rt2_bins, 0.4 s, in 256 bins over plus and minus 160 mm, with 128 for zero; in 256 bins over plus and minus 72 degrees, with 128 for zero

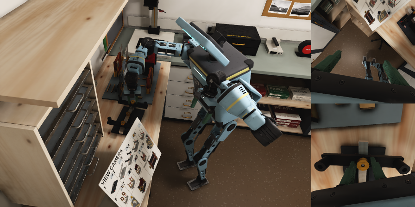R 521 -178 93, 0 0 -100, -94 35 0, 38. L 317 289 353, 26 0 -97, 0 -100 0, 110. Base. Camera 853 962 1175, -30 -67 -68, -93 37 3

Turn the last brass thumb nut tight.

0 128 128 128 128 128 193 167 128 128 128 128 128 128 0 128 128 128
